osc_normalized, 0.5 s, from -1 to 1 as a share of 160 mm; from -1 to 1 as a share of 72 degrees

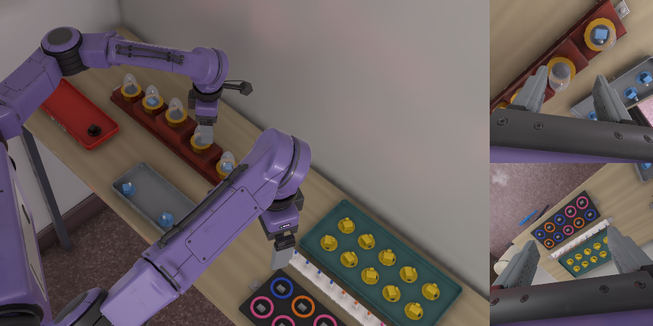R 519 -212 416, 0 0 -100, 0 100 0, 94. L 570 259 147, 1 0 -100, -42 -91 0, 63. Base. Camera 260 -685 1323, 24 55 -80, 94 -35 5

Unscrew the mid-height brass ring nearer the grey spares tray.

[0.000, 0.000, 0.000, 0.000, 0.000, 0.000, -1.00, -0.042, 0.080, -0.397, 0.001, -0.001, -0.047, -0.33, 0.000, 0.000, 0.000]
